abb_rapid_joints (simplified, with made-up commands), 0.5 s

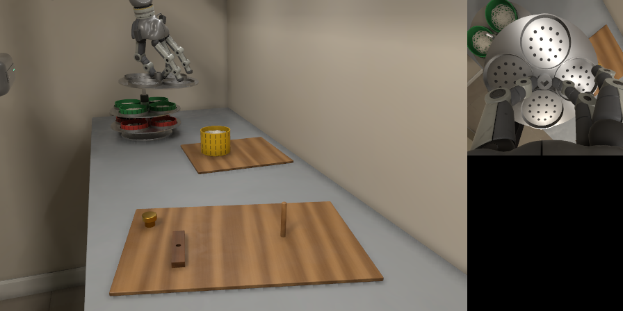R joints 2 23 23 115 -14 33 61, 573 195 261, 21 18 -96, 67 -74 0, 24, tips 0 -26 176, 30 95 176, 0 22 178, -30 96 176. Torso joints 917. Base. Camera 277 -1125 434, 37 87 -33, 92 -39 -1
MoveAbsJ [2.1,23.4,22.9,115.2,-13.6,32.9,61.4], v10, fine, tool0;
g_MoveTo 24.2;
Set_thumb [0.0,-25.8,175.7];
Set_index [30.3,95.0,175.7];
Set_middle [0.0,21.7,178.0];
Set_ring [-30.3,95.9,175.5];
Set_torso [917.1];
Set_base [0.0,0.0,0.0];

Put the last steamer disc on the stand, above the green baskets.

MoveAbsJ [-14.5,26.6,19.6,107.7,-18.5,36.4,74.1], v300, fine, tool0;
g_MoveTo 9.4;
Set_thumb [0.0,-12.4,171.4];
Set_index [30.3,95.2,175.3];
Set_middle [0.0,1.9,170.3];
Set_ring [-30.3,95.5,175.7];
